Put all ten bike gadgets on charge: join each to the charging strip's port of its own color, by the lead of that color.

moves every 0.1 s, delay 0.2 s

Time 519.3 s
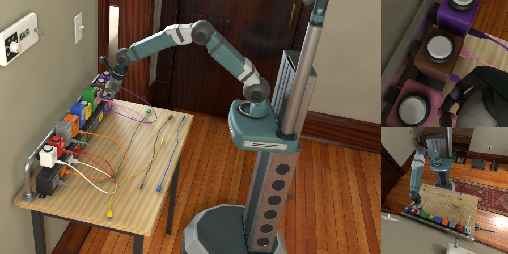C533 R431772697451570449523567570000t513538606i519556609m506545563e532677686

hold
Rt504512493i503487492
Rt499500500i500499500
Rt500498500i500502500
Rt500495500i500504499
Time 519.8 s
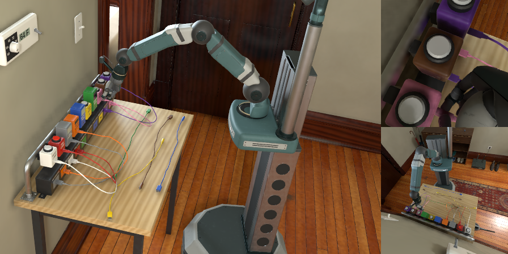C533 R431772697451570449522567570000t514538606i518556609m506545563e532677686

Rt501489500i499510499m500499503
Rt502490500i499512498m500500506
Rt503494500i499508499m500500506
Ri500502499m500500506
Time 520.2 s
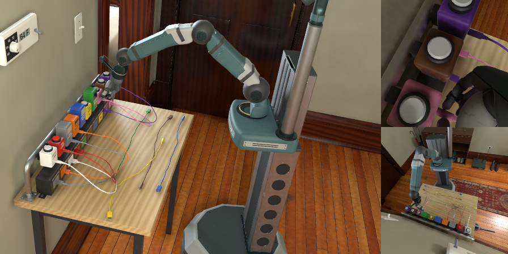C533 R431771697450570449522567571006t514532606i518562609m506544564e532677686

Ri500499500m500499505
Rm500499504
R499501490i500499500
hold
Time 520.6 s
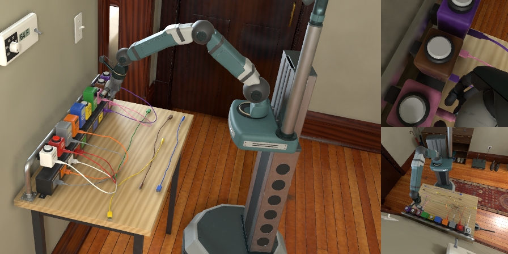C533 R431771697451570449522567571015t517526606i517569608m506543572e532677686

R501499489
R506496488
R515490486
R525485484
R534481482
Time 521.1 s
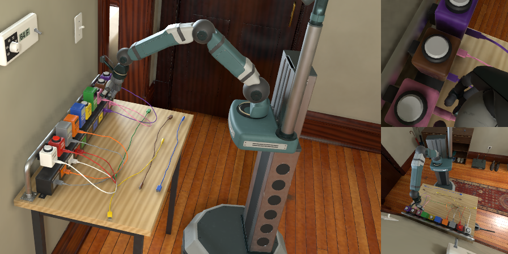C533 R432771697451570449522567571015t517526606i517568608m506543574e533675686

R542481480
R547482477503498499500
R549483475504495500500
R544486474506489502500
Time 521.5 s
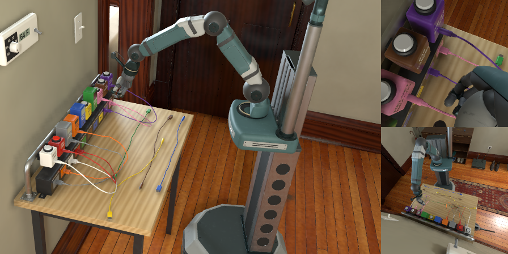C533 R446764695450570449522567570015t517526606i517568608m506543574e545664684

R535492473509480504500
R525499472512473505500
R515503472514471505500
R509504472515471506500
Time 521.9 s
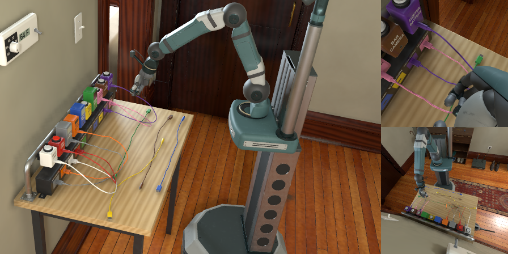C533 R465758691456571445507564576015t517526606i517568608m506543574e562654681

R508504472515471506500
R508503471516472506500
R508503471517472506500
R508504470517473506500
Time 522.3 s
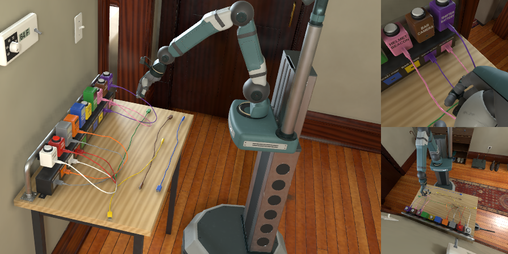C533 R472759687473577442467549581015t517526606i517568608m506543574e568651680

R508504469517473506500
R508504468518473507500
R508503468518474507500
R508503468518476506500
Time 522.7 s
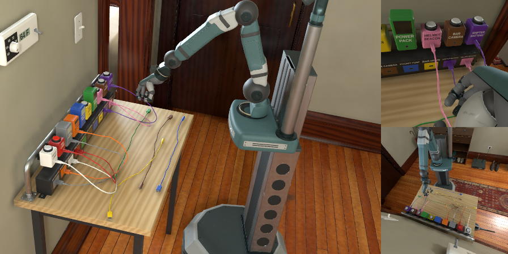C533 R477760683486586451433528568015t517526606i517568608m506543574e572650679

R507503469516479505500
R505503470513484504500
R503502473509490503500
R501502476506495501500
